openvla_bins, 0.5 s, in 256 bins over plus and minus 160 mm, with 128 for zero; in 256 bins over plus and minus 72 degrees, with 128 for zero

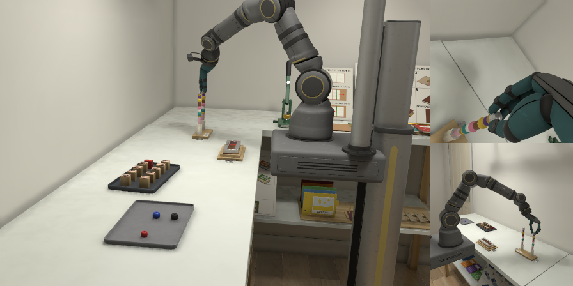R -43 -206 1753, -4 97 23, -13 -24 96, 6, tips 9 31 104, 20 47 105, 4 51 106. Base. Camera 1174, 3 -97 -23

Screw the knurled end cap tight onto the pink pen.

129 129 129 130 48 108 56 130 123 128 128 134 128 128 132 128 128 128 128
